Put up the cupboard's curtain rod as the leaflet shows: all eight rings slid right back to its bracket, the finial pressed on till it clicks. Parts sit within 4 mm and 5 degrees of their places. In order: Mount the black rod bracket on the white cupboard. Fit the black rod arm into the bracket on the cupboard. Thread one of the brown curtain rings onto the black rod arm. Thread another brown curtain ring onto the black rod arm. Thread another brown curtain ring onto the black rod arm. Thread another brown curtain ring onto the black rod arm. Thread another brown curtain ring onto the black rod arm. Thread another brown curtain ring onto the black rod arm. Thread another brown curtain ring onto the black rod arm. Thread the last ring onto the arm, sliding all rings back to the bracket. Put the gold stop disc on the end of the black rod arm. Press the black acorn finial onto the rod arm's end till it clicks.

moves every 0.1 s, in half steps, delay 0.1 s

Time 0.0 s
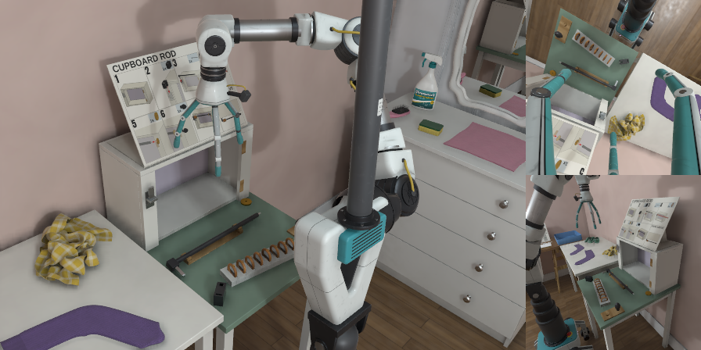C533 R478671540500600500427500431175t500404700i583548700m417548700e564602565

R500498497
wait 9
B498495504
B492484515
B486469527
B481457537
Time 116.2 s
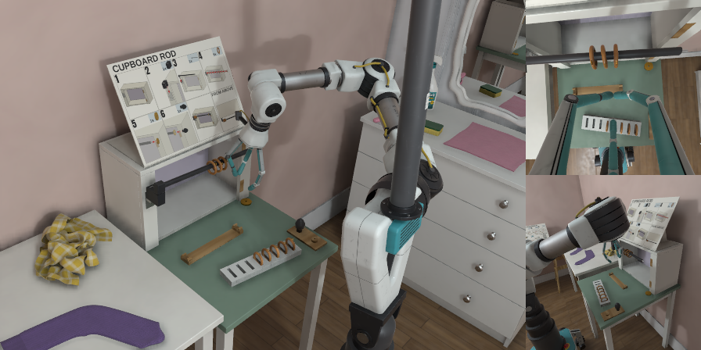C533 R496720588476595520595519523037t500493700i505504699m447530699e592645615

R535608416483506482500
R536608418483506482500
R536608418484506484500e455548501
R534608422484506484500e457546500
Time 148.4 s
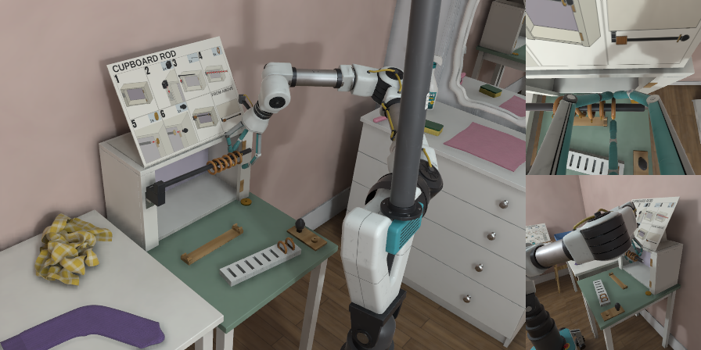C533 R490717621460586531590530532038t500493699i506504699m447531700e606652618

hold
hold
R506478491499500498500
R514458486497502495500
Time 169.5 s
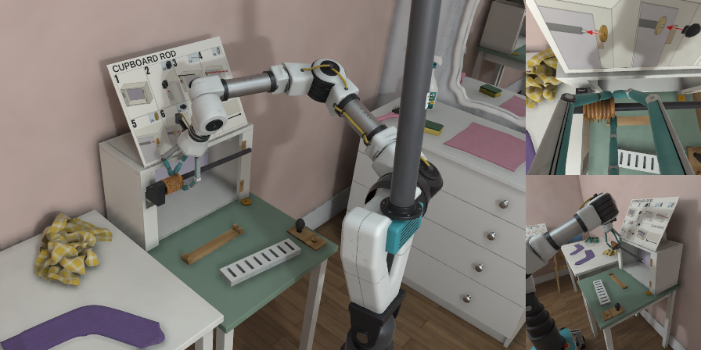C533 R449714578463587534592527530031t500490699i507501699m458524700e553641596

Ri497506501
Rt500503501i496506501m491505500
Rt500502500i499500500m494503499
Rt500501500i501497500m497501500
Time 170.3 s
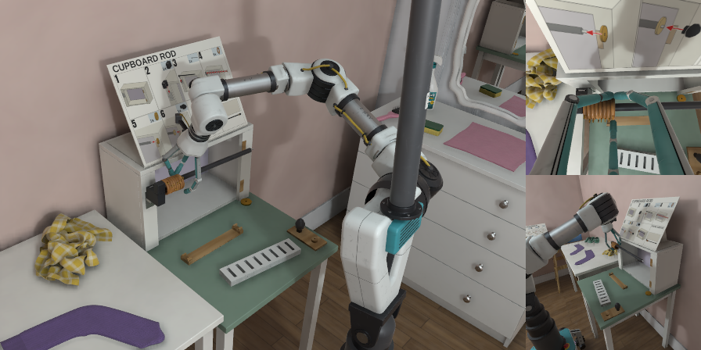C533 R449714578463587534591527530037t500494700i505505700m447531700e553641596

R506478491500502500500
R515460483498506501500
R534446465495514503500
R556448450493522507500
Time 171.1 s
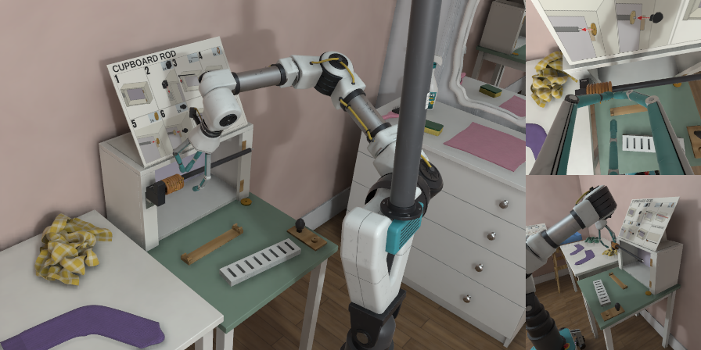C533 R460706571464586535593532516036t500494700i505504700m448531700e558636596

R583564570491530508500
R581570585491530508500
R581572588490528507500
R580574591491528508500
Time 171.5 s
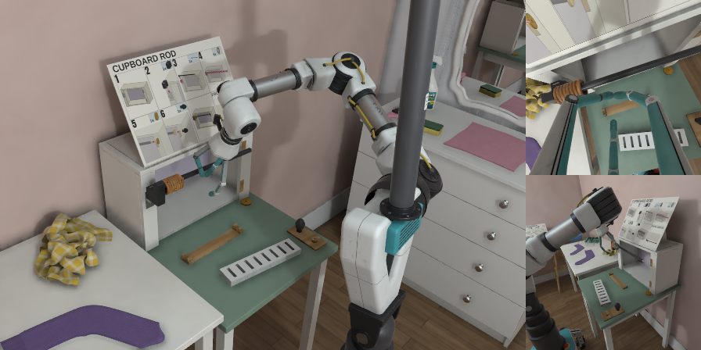C533 R473715580465586536593538500036t500494700i505504700m448531700e569639605

R580574591493528507500e590548551
R582574589493530507500e590546543
R582572589493530507500e594548540
R580572591491530508500e599552537
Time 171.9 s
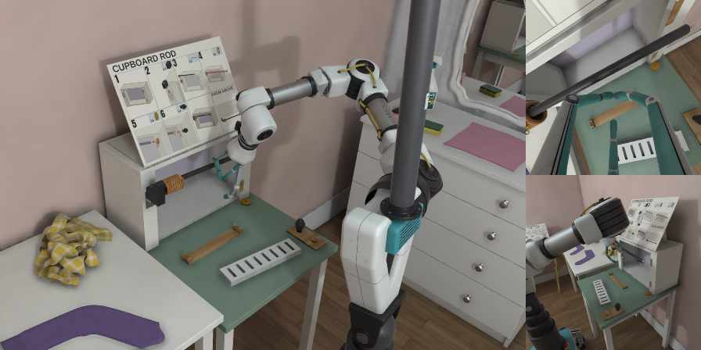C533 R485727595467587537590541484036t500494700i505504700m448531700e583646613

R579572589492528510500e602556533
R580574591492528510500e603558527
R581572588492528510500e602554523
R582572589494530509500
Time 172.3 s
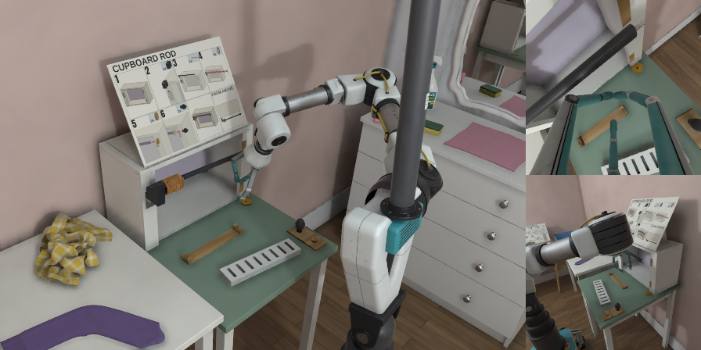C533 R498739610468587538583545468036t500494700i505504700m448531700e599654619

R580572591494530509500
R580572591494530509500
R576572588494528509500
R568568587493528512500
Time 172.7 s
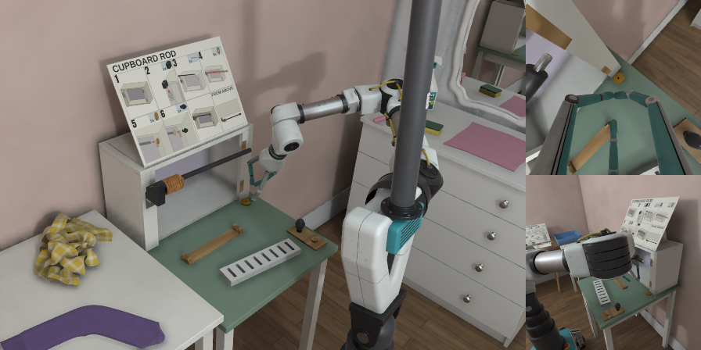C533 R511751625470587540575547453036t500494700i505504700m448531700e614663621

R546562582493528512500e551536497
R520556576493528512500e514524500
R491546569495528511500
R468542560495530511500
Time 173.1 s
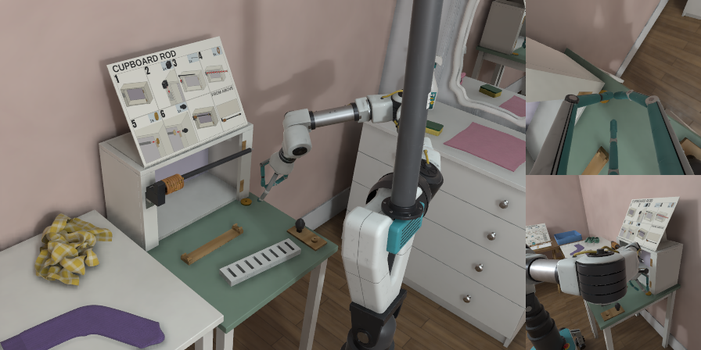C533 R519762638471587541564549440036t500494700i505504700m448531700e623669620

R451536557495530511500
R448530552495528511500
R460520537496520508500
R477510520
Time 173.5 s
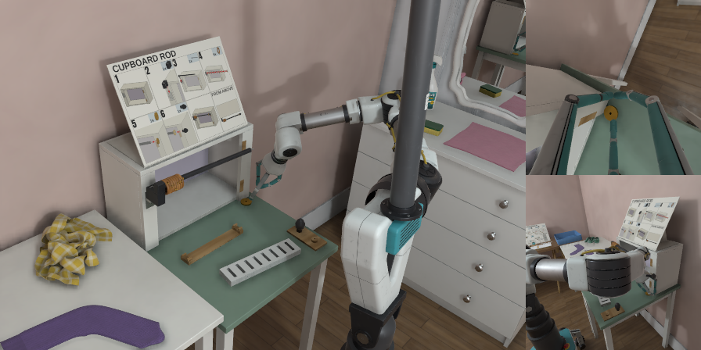C533 R513768648473587542550550430036t500494700i505504700m448531700e615671622

R492502506
hold
hold
hold
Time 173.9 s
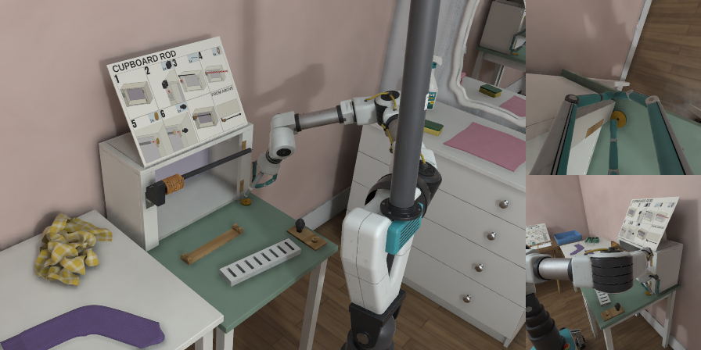C533 R510770651474587542546550426036t500494700i505504700m448531700e612672622

R501506494501500502500
R504516492
R504520492
R504518495
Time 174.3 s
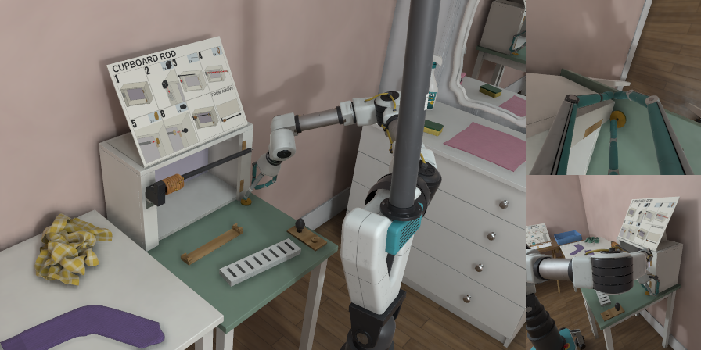C533 R510771651473586543546550427036t500494700i505504700m448531700e612673622

R502514496
R501510497
R502506496m499500500
R506506494m498501500
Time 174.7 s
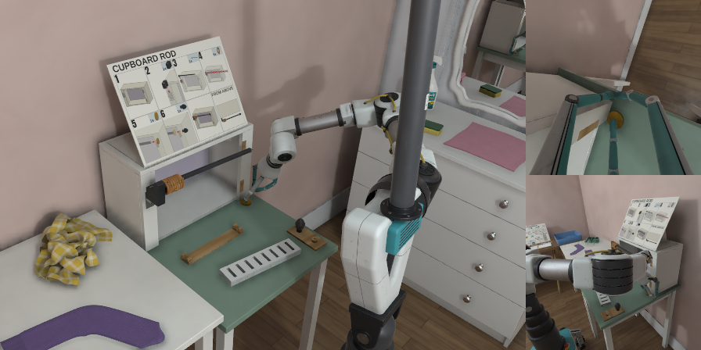C533 R511774650473586542546550427035t500494700i505504700m449529699e612674622

R518504483m499501500
R530504470e518498498
R540502459
R545500453
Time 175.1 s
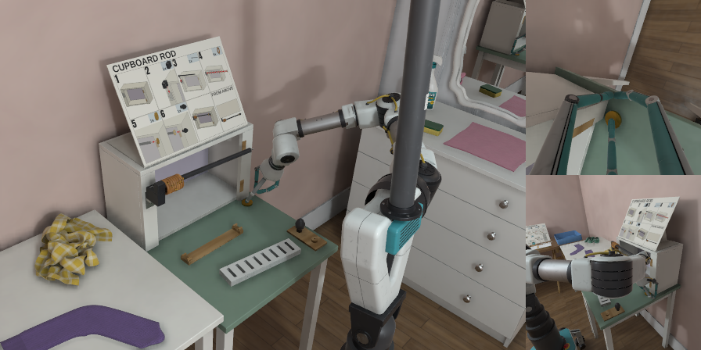C533 R513774648473586542545550426034t500494700i505504700m448525699e614674622

R548500453
R548500453
R548500453
R547500452
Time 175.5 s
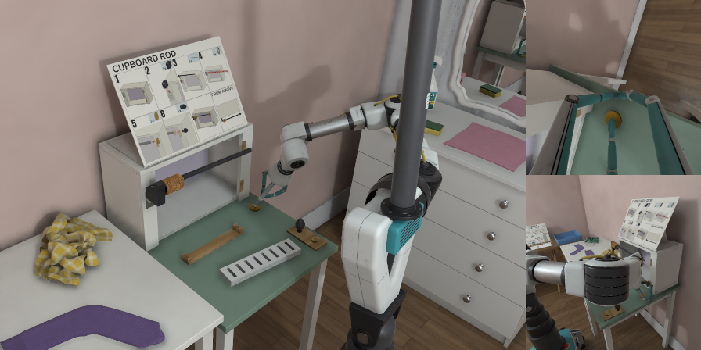C533 R520774641472586543545551427035t500494700i505504700m448526699e620674621

R547500452
R547502452e536504493
R548502453e536500493
R548502453
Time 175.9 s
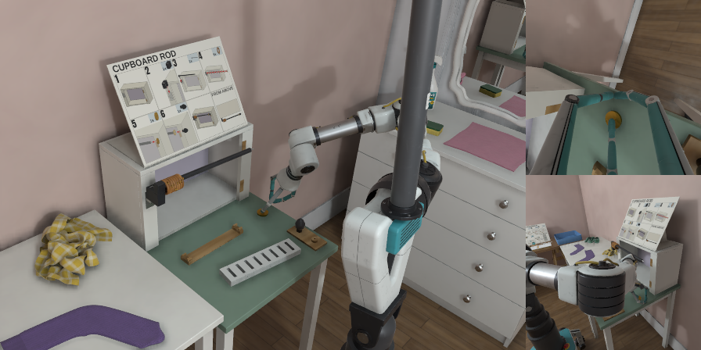C533 R527774634472586543545551427035t500494700i505504700m448526699e626675620

R548502453
R545500455
R534500465
hold
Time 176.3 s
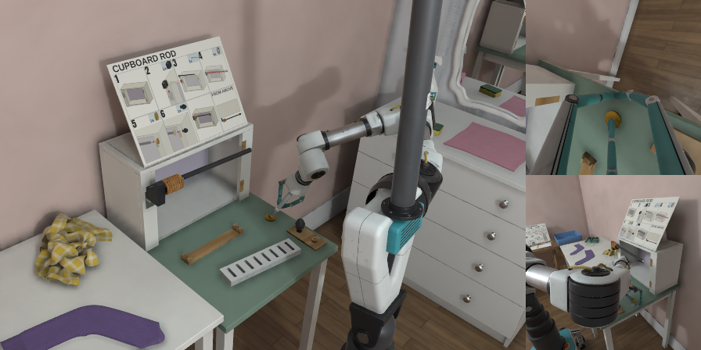C533 R534774628472586542545551426035t500494700i505504700m448525699e632675619

hold
hold
hold
R501486494t500482498i520510497m505502501
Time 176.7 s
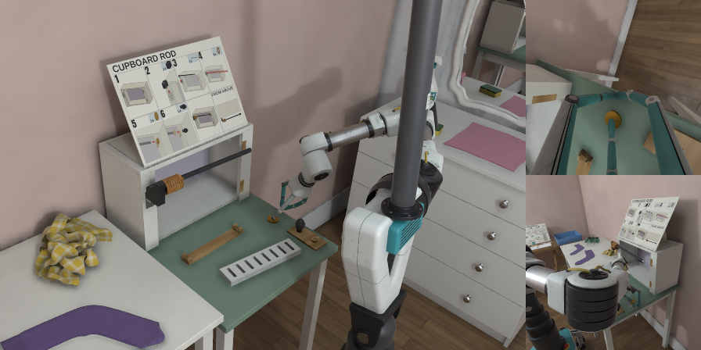C533 R536774626473586543545551426035t500494700i505504700m448525699e634675618

R498476494501498497500t500472480i524513477m510499500
R489474488495490489500t500480471i518510471m512497500
R481482482487482480500t500491488i510505495m503499500
R472494476478474471500t500501499i499499500m510494499
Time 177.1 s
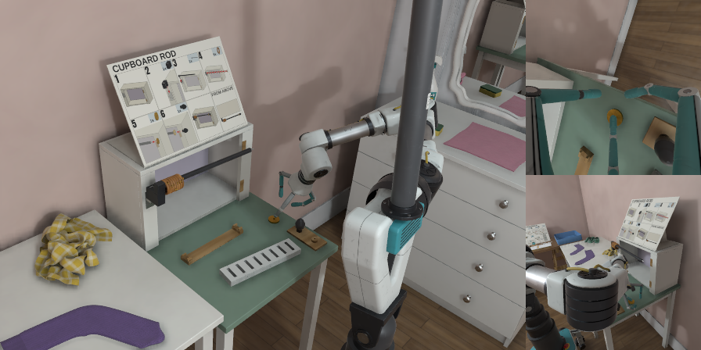C533 R536772625474588541548548427060t500469676i526515675m459524699e634675618

R467502476474470469500t500500494i500500493m502499500
R466504475473468470500t500500491i499500488m506497494
R468506474474468472500m507496479e435488510
R468508474472468473500t500501500i499500500m509495486
